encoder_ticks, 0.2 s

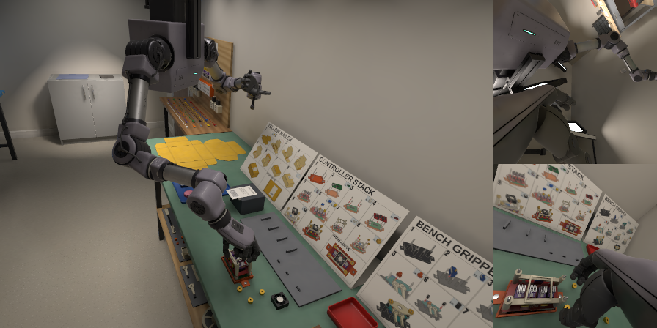R joints 9 36 82 49 -57 -23, 511 -486 107, 0 1 -100, 97 25 0, 51, tips 15 12 125, 23 79 126, 5 77 126, -11 40 66, -27 38 59. L joints -11 53 138 158 -36 -166, 358 107 477, 74 -64 18, 66 65 -39, 96, tips 15 12 123, 26 -105 124, 5 -106 125, -16 -106 122, -40 -102 103. Torso joints 599. Base. Camera 694 -1106 727, -26 86 -44, 95 32 7
2145,2455,2981,2605,1396,1791,51,15,12,125,23,79,126,5,77,126,-11,40,66,-27,38,59,1922,2647,3622,3848,1634,156,96,15,12,123,26,-105,124,5,-106,125,-16,-106,122,-40,-102,103,599,0,0,2048

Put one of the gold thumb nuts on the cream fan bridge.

2159,2438,2944,2498,1436,1935,34,15,22,125,22,68,126,5,69,125,-11,40,66,-27,38,59,1922,2647,3622,3848,1634,156,96,15,12,123,26,-105,124,5,-106,125,-16,-106,122,-40,-102,103,599,0,0,2048
